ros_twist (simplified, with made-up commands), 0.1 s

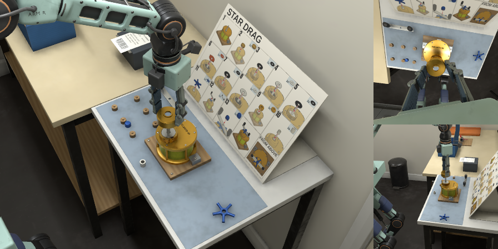R 554 -2 964, 0 1 -100, 33 -95 0, 56. Base. Camera 116 -679 1857, 38 52 -76, 81 -58 1

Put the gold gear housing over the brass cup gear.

twist: {linear: {x: 0.000, y: 0.000, z: -0.068}, angular: {x: 0.00, y: 0.00, z: 0.00}}
gripper: {position: 0.050}
cmd_vel: {linear: {x: 0.000, y: 0.000}, angular: {z: 0.00}}
